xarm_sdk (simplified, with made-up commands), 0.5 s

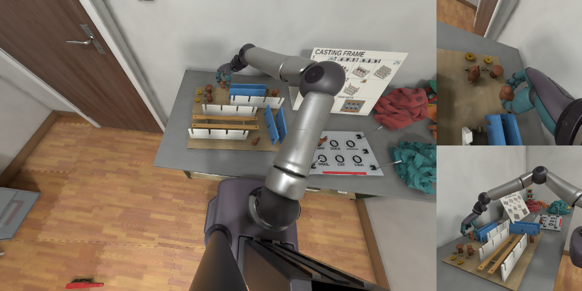R 684 229 85, 0 0 -100, 55 83 0, 26, tips 15 27 124, 24 67 125, 6 68 126, -10 43 56, -22 42 51. Base. Camera 6 163 671, 44 6 -90, 14 -99 0
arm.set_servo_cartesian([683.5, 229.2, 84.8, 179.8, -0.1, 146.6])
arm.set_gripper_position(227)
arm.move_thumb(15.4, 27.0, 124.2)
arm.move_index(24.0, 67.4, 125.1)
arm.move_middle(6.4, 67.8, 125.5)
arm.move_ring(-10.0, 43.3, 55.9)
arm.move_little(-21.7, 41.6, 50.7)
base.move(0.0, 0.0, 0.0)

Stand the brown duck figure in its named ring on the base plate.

arm.set_servo_cartesian([644.9, 143.7, 142.8, 179.4, 1.0, 113.5])
arm.set_gripper_position(94)
arm.move_thumb(16.3, 41.0, 121.3)
arm.move_index(23.0, 61.3, 124.1)
arm.move_middle(6.4, 59.8, 122.5)
arm.move_ring(-10.2, 43.6, 55.6)
arm.move_little(-20.9, 40.8, 51.3)
base.move(0.0, -0.1, 0.0)
